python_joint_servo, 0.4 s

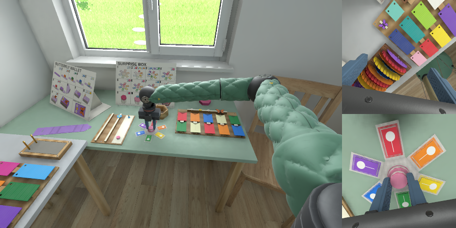R joints 81 45 -95 99 -98 79 -94, 789 -218 28, 0 0 -100, -52 -85 0, 29. L joints -60 79 88 125 102 -115 27, 434 612 378, 0 0 -100, 0 -100 0, 110. Torso joints 562. Head -25 37. Camera 137 -34 626, 72 -34 -60, -43 -90 0
right.servo_j([1.416, 0.790, -1.663, 1.732, -1.718, 1.385, -1.634])
right.gripper.move(0.029)
left.servo_j([-1.052, 1.378, 1.543, 2.186, 1.779, -2.015, 0.471])
left.gripper.move(0.110)
torso.move(0.562)
head.move(-0.441, 0.642)

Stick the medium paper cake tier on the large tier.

right.servo_j([1.416, 0.790, -1.664, 1.734, -1.719, 1.385, -1.632])
right.gripper.move(0.042)
